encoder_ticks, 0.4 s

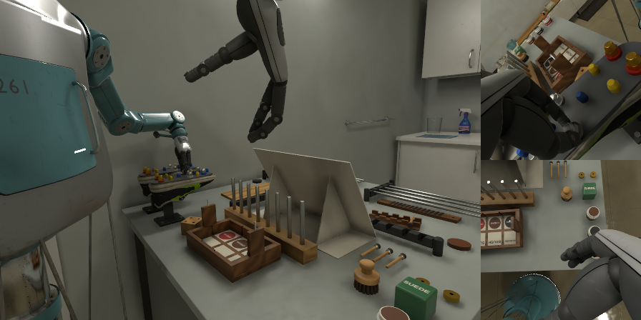R joints 84 18 -70 82 -84 95 -115, 412 -6 424, -72 23 -66, 69 19 -69, 96, tips 15 -12 123, 21 106 124, 4 106 125. L joints -27 46 63 59 80 -103 -111, 109 646 184, 1 1 -100, -64 77 0, 4, tips 18 -33 124, 16 -58 125, 7 -45 63. Torso joints 477. Base. Camera 482 -394 416, -13 97 -18, 99 13 -4
3000,2249,1257,2977,1090,3130,737,96,15,-12,123,21,106,124,4,106,125,1738,2573,2761,2720,2964,879,789,4,18,-33,124,16,-58,125,7,-45,63,477,0,0,2048

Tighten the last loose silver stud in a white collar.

2999,2248,1256,2975,1089,3130,736,96,15,-12,123,21,106,124,4,106,125,1738,2645,2666,2642,3008,855,660,6,17,-31,124,16,-60,125,7,-45,63,477,0,0,2048
